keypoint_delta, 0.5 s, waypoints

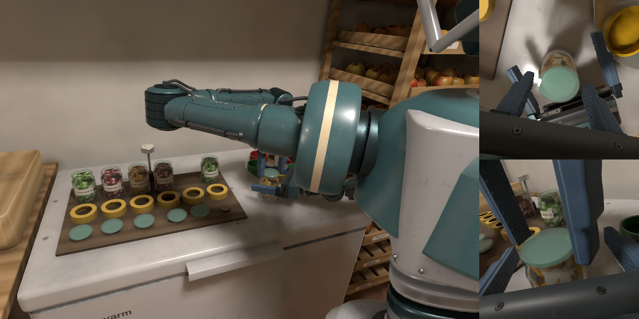R 90 449 764, -92 11 38, 38 0 92, 110. L 113 412 750, 1 100 1, 85 -1 52, 63. Base. Camera 506, 2 45 89, 100 -5 0

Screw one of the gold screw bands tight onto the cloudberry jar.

R500499500500501500500502500 L472473496504501511495501488 B499500500
